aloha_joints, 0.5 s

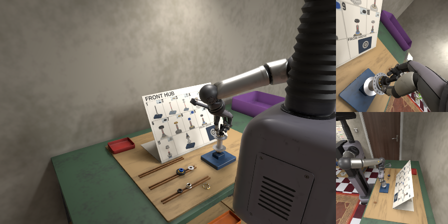R joints 137 68 29 118 -106 -98 143, 394 -357 155, 0 0 -100, -17 -98 0, 26, tips 13 20 105, 20 59 106, 5 59 105, -8 34 55. Torso joints 842. Base. Camera -15 343 549, 67 -65 -37, -70 -72 -1
[2.385, 1.180, 0.515, 2.055, -1.843, -1.708, 2.488, 0.32, 0.013, 0.020, 0.105, 0.020, 0.059, 0.106, 0.005, 0.059, 0.105, -0.008, 0.034, 0.055, 0.842, 0.000, 0.000, 0.000]

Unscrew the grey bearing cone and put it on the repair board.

[2.294, 1.083, 0.576, 1.912, -1.628, -1.755, 2.729, 0.32, 0.013, 0.020, 0.105, 0.020, 0.059, 0.106, 0.005, 0.058, 0.105, -0.008, 0.034, 0.055, 0.842, 0.000, 0.000, 0.001]
